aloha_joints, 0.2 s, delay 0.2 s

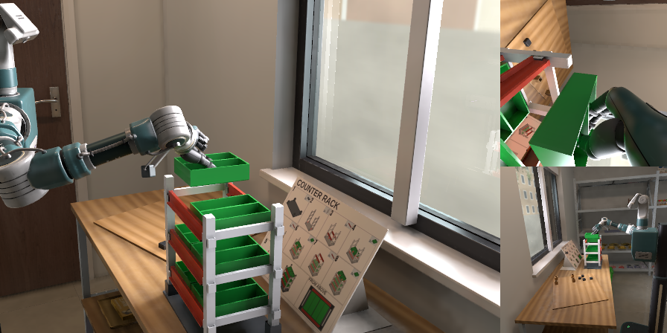R joints 77 75 -58 77 135 -77 -123, 570 -370 379, 73 26 -63, -31 95 3, 0, tips 15 38 124, 23 52 125, 7 52 125, -10 43 56, -22 42 51. Torso joints 686. Base. Camera 394 -1628 776, 21 93 -30, 98 -21 2
[1.348, 1.313, -1.006, 1.347, 2.357, -1.350, -2.147, 0.00, 0.015, 0.038, 0.124, 0.023, 0.052, 0.125, 0.007, 0.052, 0.125, -0.010, 0.043, 0.056, -0.022, 0.042, 0.051, 0.686, 0.000, 0.000, 0.000]

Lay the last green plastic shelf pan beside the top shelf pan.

[1.314, 1.316, -1.015, 1.348, 2.351, -1.341, -2.150, 0.00, 0.015, 0.052, 0.119, 0.022, 0.045, 0.123, 0.006, 0.045, 0.122, -0.011, 0.042, 0.056, -0.021, 0.042, 0.051, 0.686, 0.000, 0.000, 0.000]
